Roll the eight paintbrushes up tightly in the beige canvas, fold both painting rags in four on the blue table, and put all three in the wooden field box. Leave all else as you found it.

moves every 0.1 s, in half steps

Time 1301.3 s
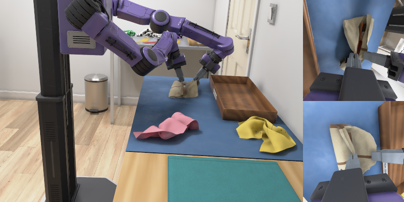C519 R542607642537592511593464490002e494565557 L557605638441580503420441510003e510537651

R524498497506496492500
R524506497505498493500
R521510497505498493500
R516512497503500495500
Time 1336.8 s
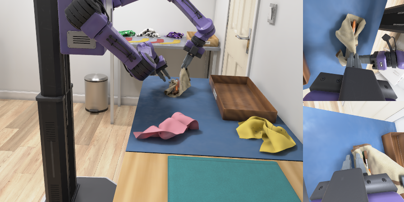C519 R524610661554574541583445491017e492569554 L541591640458591502410458510003e506494676

hold
hold
hold
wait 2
R501504502
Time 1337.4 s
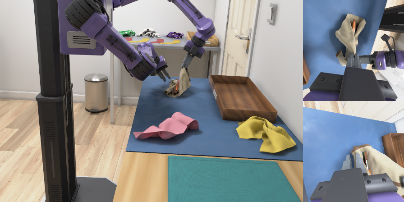C519 R524610661554573541583445491017e492569554 L541591640458591502410458510003e506494676

R501508502
R504510502
R507512502
R510512502
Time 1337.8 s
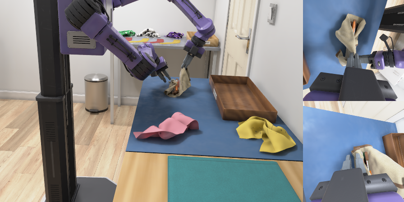C519 R525612661554573541583445491017e492569555 L541591640458591502410458510003e506494676

R511514504
R508510503
R508510503
hold
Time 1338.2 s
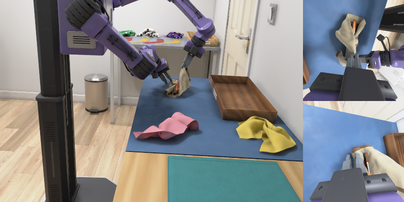C519 R526614662554573541583445491017e492568555 L541591640458591502410458510003e506494676

hold
hold
hold
hold
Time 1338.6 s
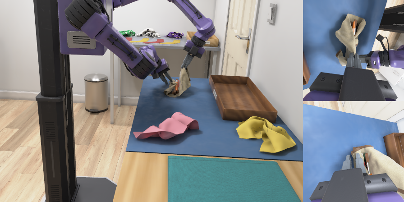C519 R527614662554573541583445491017e492568556 L541591640458591502410458510003e506494676

R502500499500500500496
hold
R503500500500500500496
R503500500
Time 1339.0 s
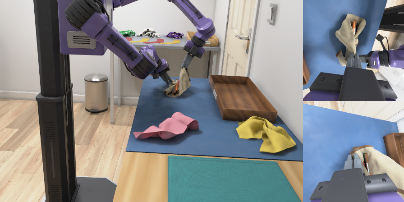C519 R527614662554573541583445491009e492568555 L541591640458591502410458510003e506494676

R503500500
R502500499500500500497
R502500499
R502500499500500500497
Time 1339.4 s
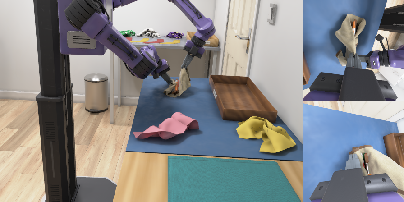C519 R527614662554573541583445491002e492568555 L541591640458591502410458510003e506494676

hold
hold
R500500500500500500505
hold
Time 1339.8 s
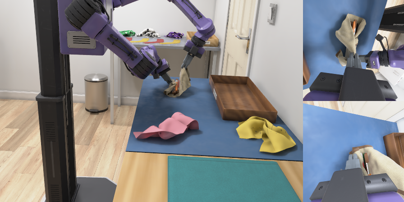C519 R528614662554573541583445491002e492568555 L541591640458591502410458510003e506494676

hold
R500500500
hold
hold
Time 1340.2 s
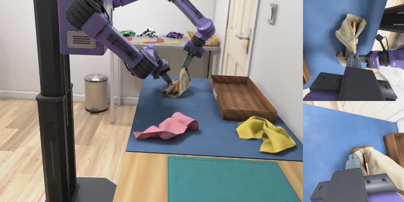C519 R528614662554573541583445491002e492568555 L541591640458591502410458510003e506494676

hold
R500500500
hold
hold
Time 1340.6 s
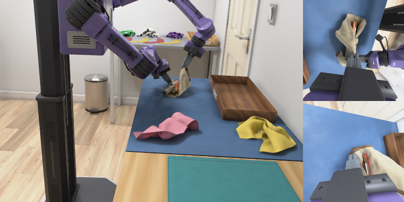C519 R528614662554573541583445491002e492568556 L541591640458591502410458510003e506494676

hold
hold
hold
hold
hold
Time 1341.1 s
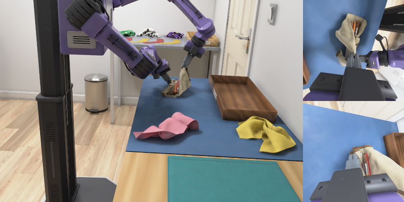C519 R528614662554573541583445491002e492568556 L541591640458591502410458510003e506494676

hold
R500498500
R500494500
R500488500
R498482501
R500478503e498500501
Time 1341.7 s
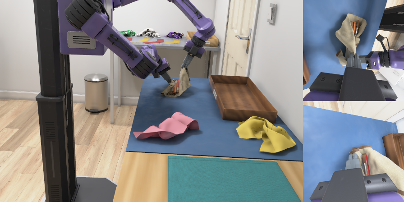C519 R528613662554573541583445491002e493567555 L541591640458591502410458510003e506494676

R500474503
R500472506
R501472504
R505474506
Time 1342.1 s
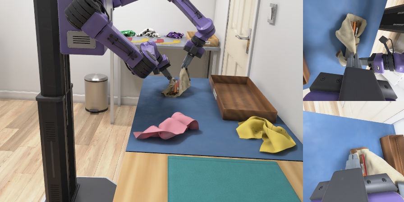C519 R528609663554573541583445491002e493567556 L541591640458591502410458510003e506494676

R512476505
R520478504500500497500
R524482503
R524488503
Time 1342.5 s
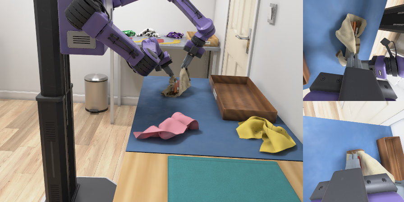C519 R530605664554573541582444491002e494565557 L541591640458591502410458510003e506494676

R527490503500500497500e504494505
R527496503
R528502502502500496500
R527508500502498496500
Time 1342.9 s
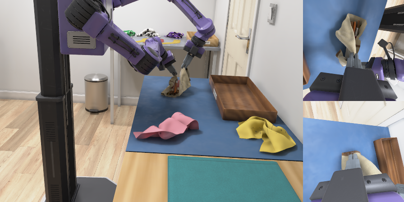C519 R535604664555572541581443491002e495564558 L541591640458591502410458510003e506494676

R524512500502498496500
R521514500502498496500
R518512500
R513510499
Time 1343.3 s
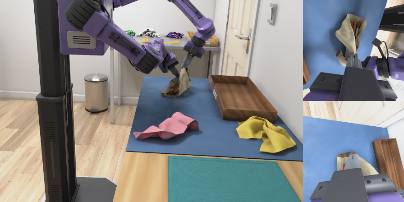C519 R539606664557570543580441491002e496563558 L541591640458591502410458510003e506494676

R508506501
R503504500
hold
hold
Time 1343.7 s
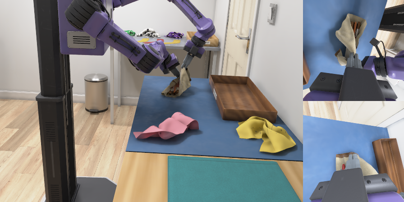C519 R540607664557570543580441491002e496562558 L541591640458591502410458510003e506494676

hold
R506504500
R513506502500500500510
R513506502500500500505
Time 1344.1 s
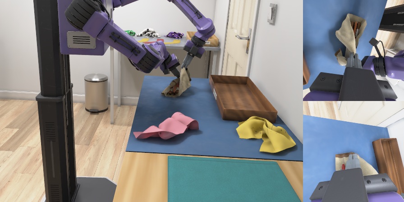C519 R541608664557570543580441491005e496562558 L541591640458591502410458510003e506494676

R507504502500500500504
hold
R499500498
R496496498
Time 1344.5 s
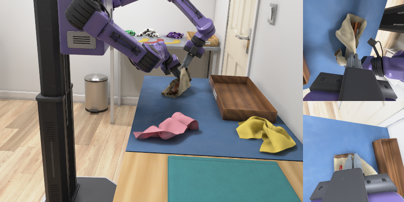C519 R542608665557570543580441491007e496562559 L541591640458591502410458510003e506494676

R494492500
R489486499e496506498
R485480498498502501503
R476474494497502503500
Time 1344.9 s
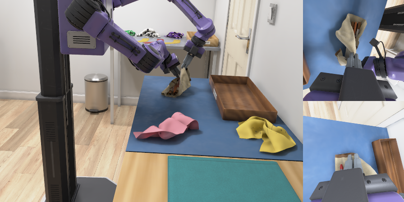C519 R540606664557571543580441491010e496562558 L541591640457590502410458510003e506494676

R468470491494504502500
R463474482491506502500
R459478474490508504503
R460484466487510503500e489516494
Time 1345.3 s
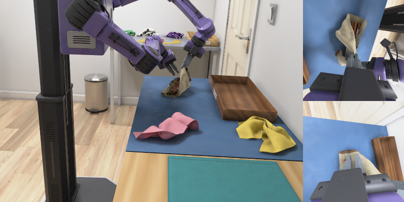C519 R534602662557573538581442491013e496563557 L541591640457590502410458510003e506494676

R463488461487510503500e485520492
R465492456487510503500e485522489
R468494454487510503503e487520488
R468494451487510503500e488520486
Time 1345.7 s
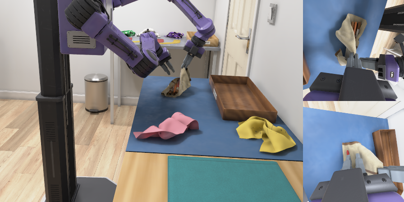C519 R528600655557577530582443490016e493567555 L541591640458591502410458510003e506494676

R472496450486510505500e485520486
R472500447486510505500e484520485
R475502447486510505500e484522485
R477506446486510505500e483522483
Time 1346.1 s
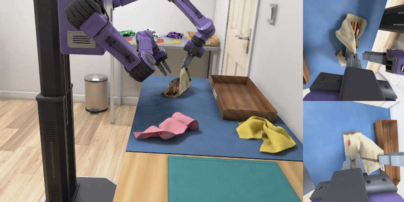C519 R523599646557580521582444490016e491570552 L541591640458591502410458510003e506494676

R478508445486510505503e481522482
R481510445487510503500e480522480
R481512445487510503500e480522480
R484516445487510503500e479522479
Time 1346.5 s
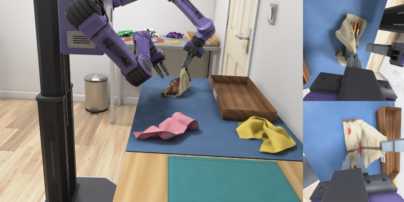C519 R520601637556582512583445490019e488574549 L541591640458591502410458510003e506494676

R484518445486508505500e479522479
R487520445487508503500e480520477
R489520448487508503500e480518477
R493518456490508504500e483514480
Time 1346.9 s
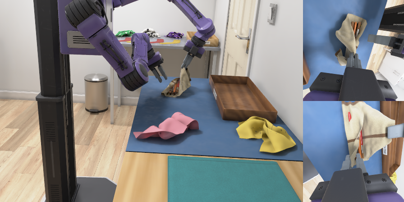C519 R518603629555584504584446490019e485577544 L541591640458591502410458510003e506494676

R495516464491506502500e487512485
R496512474494504502500
R498508483
hold
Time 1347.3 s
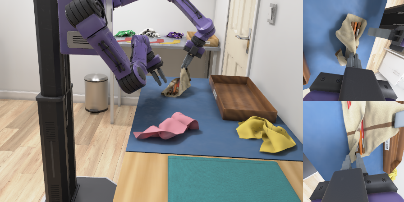C519 R517606623553585498584447490019e483579542 L541591640458591502410458510003e506494676

R499502496
hold
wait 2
R498504501
R497508500501500502500
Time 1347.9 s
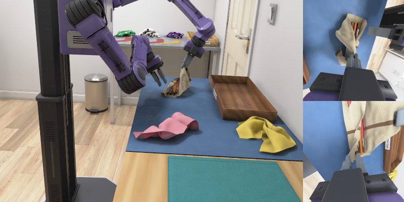C519 R517606622553585498584447490019e483579542 L541591640458591502410458510003e506494676

R496512498503498503500
R493518495504498505500
R493520492505496503500
R493522492507496505500
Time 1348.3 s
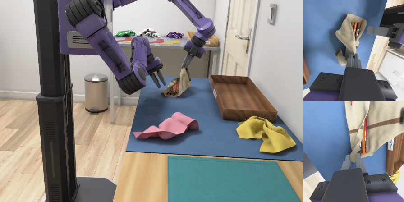C519 R516609622551586500585449490019e484579539 L541591640458591502410458510003e506494676

R496522493507496505500
R498524494
R500524494504498505500
R503524495504498505503e500500482
